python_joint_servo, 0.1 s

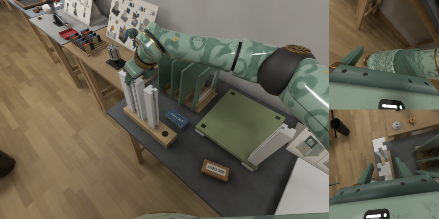R joints 83 6 -88 72 -132 69 5, 568 85 1081, 38 37 -85, 72 -70 1, 62. L joints -44 34 0 77 -58 51 -119, 110 351 746, 54 -58 -62, -41 -82 40, 110. Torso joints 445. Base. Head -2 52. Camera 109 -3 1475, 61 -3 -79, -4 -100 0
right.servo_j([1.451, 0.103, -1.536, 1.258, -2.295, 1.196, 0.095])
right.gripper.move(0.062)
left.servo_j([-0.770, 0.599, -0.004, 1.337, -1.020, 0.881, -2.084])
left.gripper.move(0.110)
torso.move(0.445)
base.move(0.000, 0.000, 0.000)
head.move(-0.041, 0.912)

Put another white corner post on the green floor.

right.servo_j([1.412, 0.095, -1.546, 1.234, -2.308, 1.162, 0.102])
